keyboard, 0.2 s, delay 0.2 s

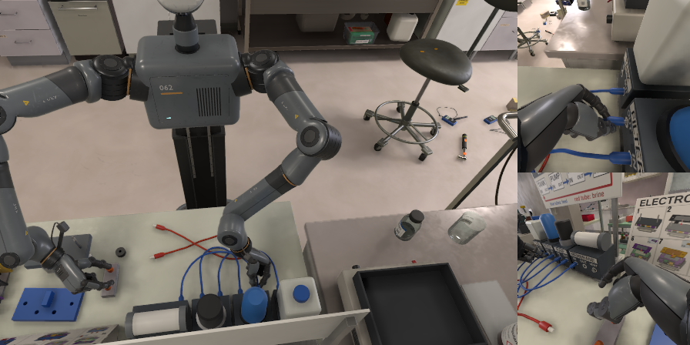R -390 982 375, 62 74 27, 40 0 -92, 19, tips 26 20 124, 26 72 125, 6 40 65, -13 38 59. L 52 1035 382, -7 80 -59, -81 -39 -44, 0, tips 25 -36 125, 25 -60 123, 6 -40 65, -13 -38 59. Base. Camera 1937, 5 78 62, 100 -6 0

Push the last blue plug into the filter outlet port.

R> w1 x1 L> s1 thumb -1 12 4
